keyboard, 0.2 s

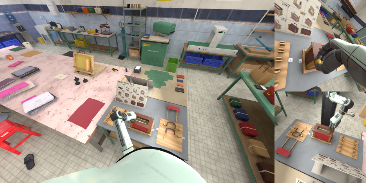R -66 852 432, 0 100 -1, 82 0 57, 22, tips 19 35 148, 31 76 150, 7 76 149, -13 51 67. Base. Head 23 46. Camera 1011, 0 72 70, 100 0 0

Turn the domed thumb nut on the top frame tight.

> q17 z8 thumb 0 -2 0 index 0 2 0 middle 0 2 0 ring 0 -1 5
